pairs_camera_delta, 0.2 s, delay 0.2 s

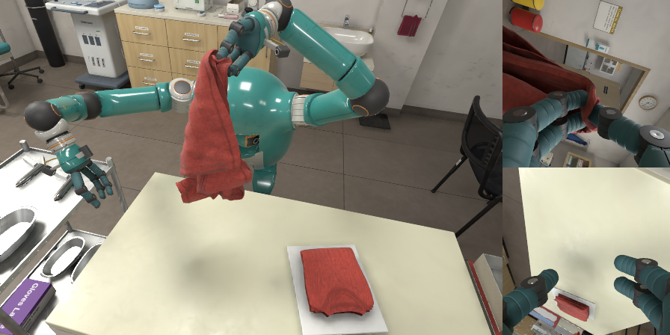R -397 77 782, 43 85 31, -13 -28 95, 53, tips 0 -35 146, 12 34 147, -12 34 147. L -53 -193 530, -48 65 -59, 21 -57 -79, 0, tips 0 7 143, 12 -6 144, -12 -5 144. Base. Camera 1545, 5 -76 -64

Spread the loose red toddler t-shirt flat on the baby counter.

R: grip=+1 thumb thumb_x=+0 thumb_y=+0 thumb_z=+0 index index_x=+0 index_y=+0 index_z=+0 middle middle_x=+0 middle_y=+0 middle_z=+0 | L: position x=+3 y=-54 z=-45 thumb thumb_x=+0 thumb_y=-22 thumb_z=-13 index index_x=+0 index_y=+18 index_z=-9 middle middle_x=+0 middle_y=+16 middle_z=-8
